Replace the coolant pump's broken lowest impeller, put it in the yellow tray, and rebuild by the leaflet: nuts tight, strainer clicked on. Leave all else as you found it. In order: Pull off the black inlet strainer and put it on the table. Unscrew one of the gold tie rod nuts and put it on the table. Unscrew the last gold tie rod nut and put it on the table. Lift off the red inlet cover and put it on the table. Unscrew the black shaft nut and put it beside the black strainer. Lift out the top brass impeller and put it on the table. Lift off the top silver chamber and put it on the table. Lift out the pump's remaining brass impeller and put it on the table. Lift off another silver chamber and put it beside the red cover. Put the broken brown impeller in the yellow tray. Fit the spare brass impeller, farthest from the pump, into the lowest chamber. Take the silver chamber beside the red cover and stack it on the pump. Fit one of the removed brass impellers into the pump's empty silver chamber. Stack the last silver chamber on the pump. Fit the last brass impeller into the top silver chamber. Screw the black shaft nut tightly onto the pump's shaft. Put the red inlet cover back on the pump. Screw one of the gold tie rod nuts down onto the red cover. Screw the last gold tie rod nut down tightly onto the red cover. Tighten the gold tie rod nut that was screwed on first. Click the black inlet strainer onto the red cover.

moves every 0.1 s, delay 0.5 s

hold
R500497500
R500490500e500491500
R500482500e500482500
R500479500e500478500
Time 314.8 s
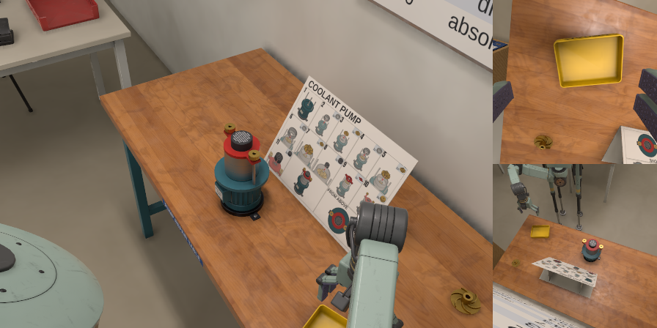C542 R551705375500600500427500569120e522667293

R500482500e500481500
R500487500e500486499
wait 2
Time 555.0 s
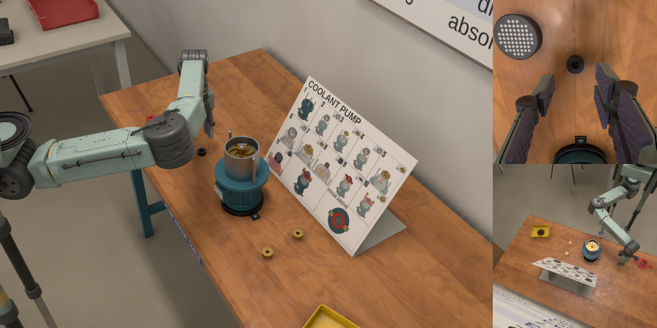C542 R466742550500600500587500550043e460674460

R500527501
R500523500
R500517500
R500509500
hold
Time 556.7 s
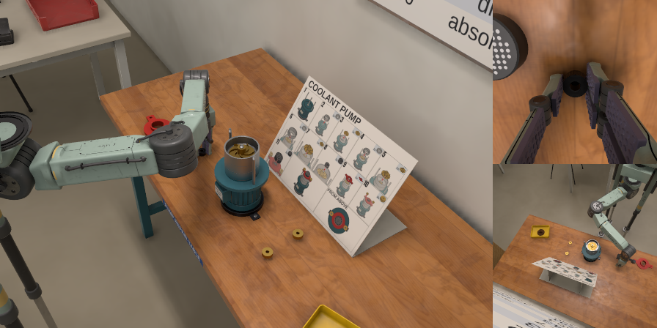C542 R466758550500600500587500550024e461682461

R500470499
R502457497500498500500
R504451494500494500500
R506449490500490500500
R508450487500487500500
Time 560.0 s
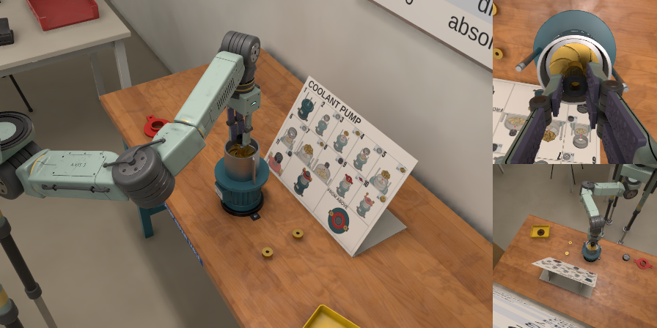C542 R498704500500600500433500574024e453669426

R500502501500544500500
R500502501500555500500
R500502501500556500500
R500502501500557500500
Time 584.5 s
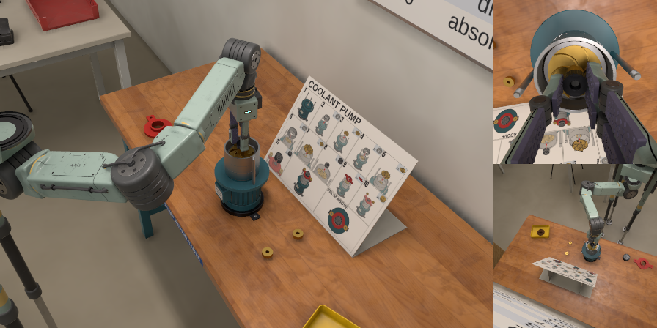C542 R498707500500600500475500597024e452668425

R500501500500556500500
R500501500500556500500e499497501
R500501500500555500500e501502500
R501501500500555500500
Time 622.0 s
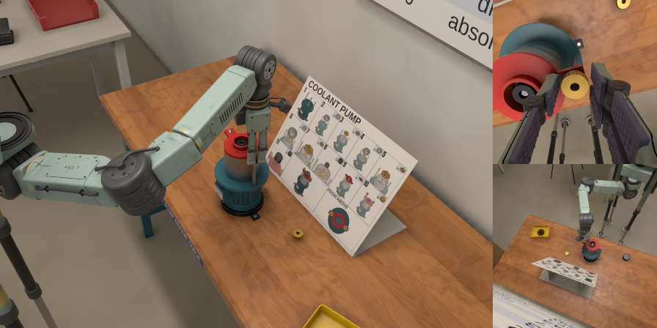C542 R506705487500600500534500406033e449667420

R500500500500442500500
R500501500500442500500e499497500
R500500500500442500500
R500499500500442500500
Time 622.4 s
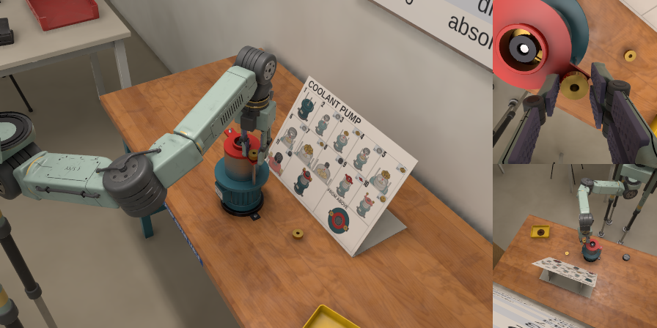C542 R506705487500600500595500469033e449667420

R501500500500443500500e500498501
R500500500500446500489e498493500
R499499500500468500500
R500500500500493500500
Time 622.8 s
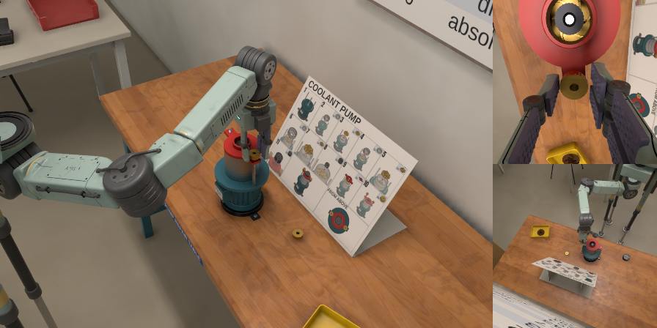C542 R506705487500600500584500554033e449667420

R501501500500524500500
R501501500500548500500
R501501500500558500500
R501501500500560500500
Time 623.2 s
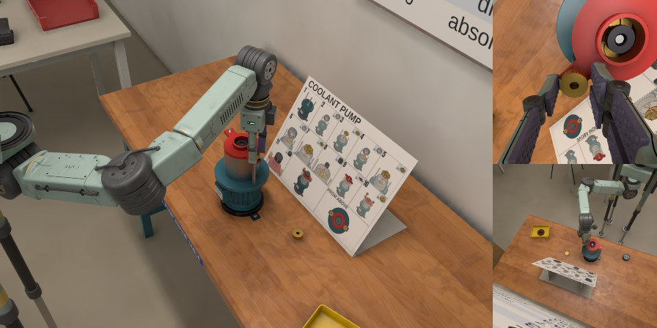C542 R506705487500600500513500599033e449666420

R501501500500560500500
R501501500499560500500
R501501500499559500500e494484503
R501501500500560500500e495487502
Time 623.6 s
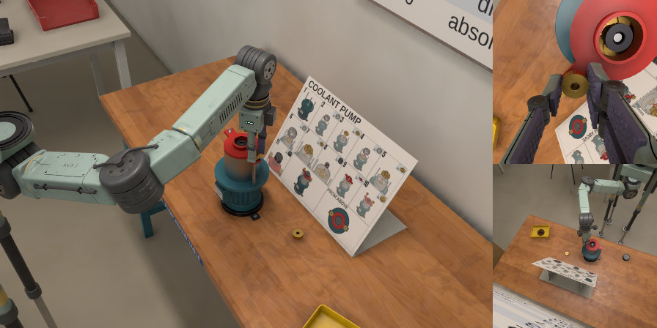C542 R506705487500600500539500592026e448665420

R501501500500558500500e499499500
R501501500500559500500
R501501500500559500500e501502500
R501501500500560500500
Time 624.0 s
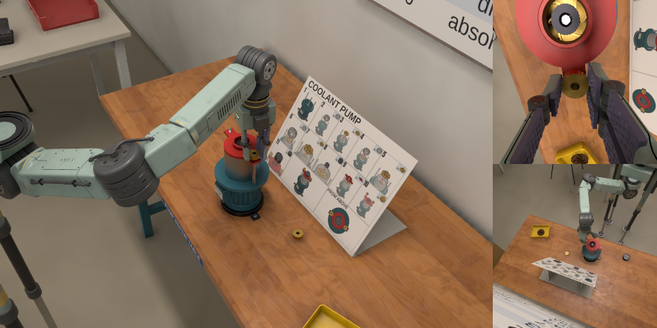C542 R506705487500600500596500528026e447660420

R501501500500558500500e500500500
R501501500500558500500e502503500
R501501500499557500500e500500500
R500501500499557500500e501502500
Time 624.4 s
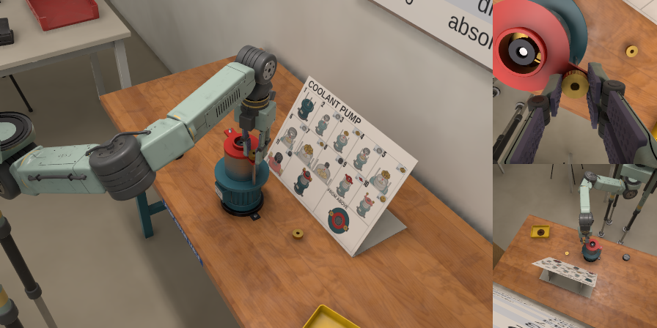C542 R506705487500600500582500442026e445656421

R500501500500559500500
R500501500500558500500e500500500
R500501500500559500500e501502500
R500501500500559500500
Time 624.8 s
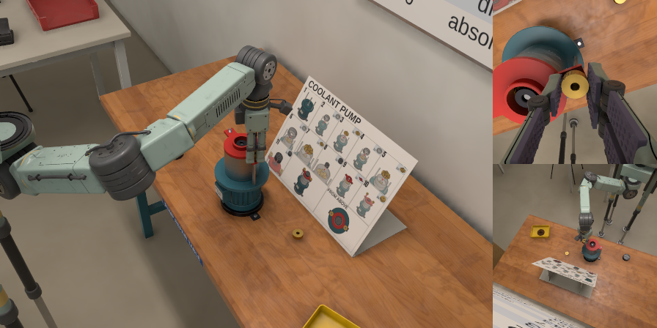C542 R506705487500600500504500400026e445657421

R500501500500559500500e501500501
R500501500499554500500e502503500
R500501500500535500500
R500501500500512500500
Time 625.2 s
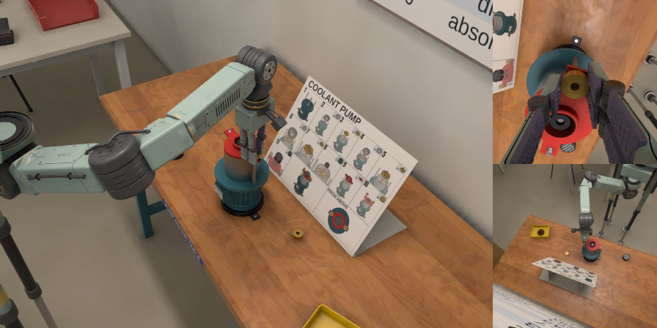C542 R506705487500600500425500433026e445657421

hold
hold
R501501500500499500510
R501501500500495500506
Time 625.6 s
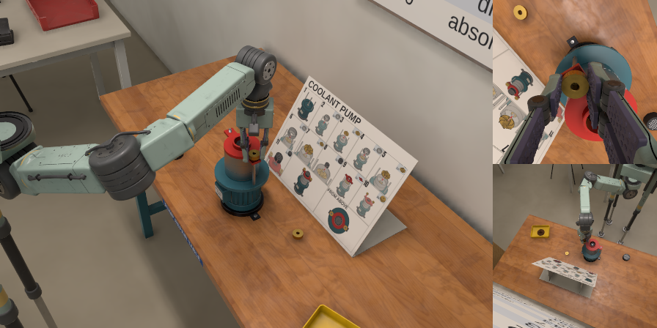C542 R506705487500600500401500514026e445657421

R500501501500475500500
R500500501500454500500
R500499500500446500500
R500500500500443500500
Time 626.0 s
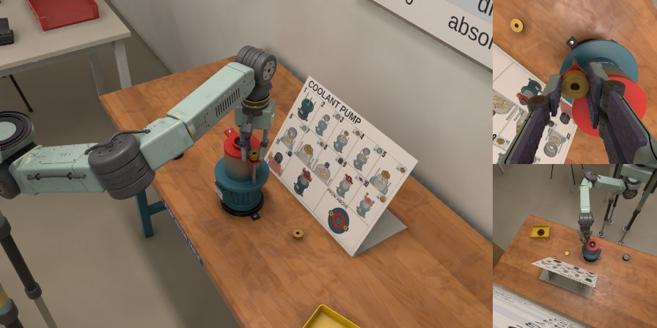C542 R506705487500600500403500525026e445656421

R500500500500444500500
R500500500500445500500
R500500500500444500500
R500500500500444500500
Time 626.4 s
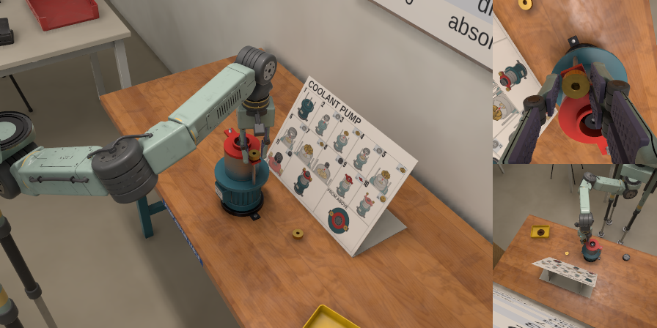C542 R506705487500600500403500477033e446659421

R500500500500444500500
R500500500500444500500e501504500
R500500500500444500500e499499500
R500500500500443500500
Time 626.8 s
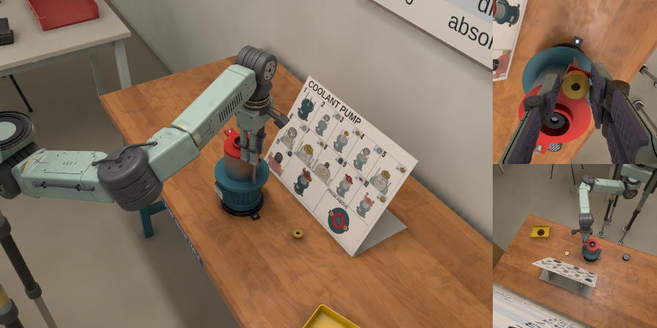C542 R506705487500600500454500411033e448663420

R500500500500443500500
R500501500500443500500e499496500
R500500500500444500500
R500499500500443500500
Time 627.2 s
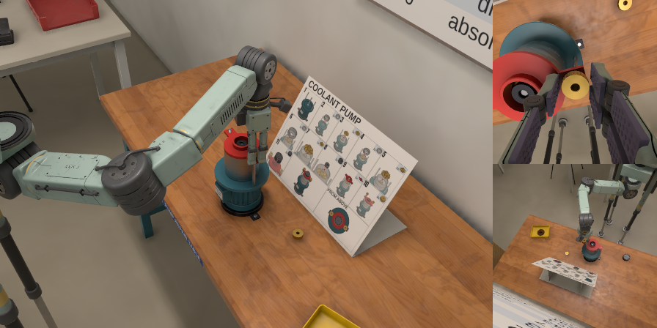C542 R506705487500600500537500407033e449666420

R500501500500443500500e501502500
R500501500500443500500e498495499
R500499500500443500500
R500500500500443500500
